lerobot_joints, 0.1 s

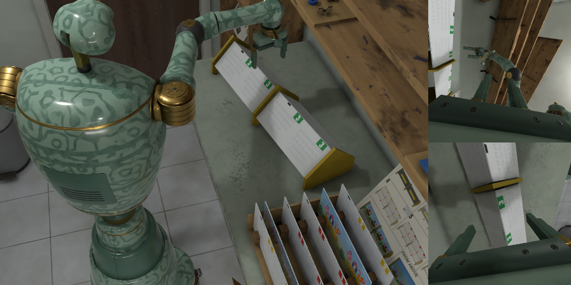R joints 94 -9 88 73 54 111 44, 512 -468 231, 1 -2 -100, -59 81 -2, 110. L joints 28 18 -73 75 -136 -73 -60, 381 -49 152, 29 -71 64, -23 60 77, 36. Torso joints 423. Base. Camera -908 -519 1357, 66 12 -74, 16 -99 -2
{"right_j1.pos": 94.3, "right_j2.pos": -9.2, "right_j3.pos": 88.0, "right_j4.pos": 72.8, "right_j5.pos": 54.0, "right_j6.pos": 111.1, "right_j7.pos": 44.0, "right_grip.pos": 100, "left_j1.pos": 27.7, "left_j2.pos": 18.3, "left_j3.pos": -73.0, "left_j4.pos": 75.4, "left_j5.pos": -136.3, "left_j6.pos": -72.9, "left_j7.pos": -60.2, "left_grip.pos": 33, "t1.pos": 422.6, "forward.pos": 0.0, "left.pos": 0.0, "turn_left.pos": 0.0}

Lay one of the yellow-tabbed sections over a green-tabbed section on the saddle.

{"right_j1.pos": 94.3, "right_j2.pos": -9.0, "right_j3.pos": 88.1, "right_j4.pos": 72.2, "right_j5.pos": 53.6, "right_j6.pos": 111.4, "right_j7.pos": 44.2, "right_grip.pos": 100, "left_j1.pos": 27.7, "left_j2.pos": 18.3, "left_j3.pos": -73.0, "left_j4.pos": 75.4, "left_j5.pos": -136.3, "left_j6.pos": -73.0, "left_j7.pos": -60.1, "left_grip.pos": 33, "t1.pos": 422.6, "forward.pos": 0.1, "left.pos": 0.0, "turn_left.pos": 0.0}
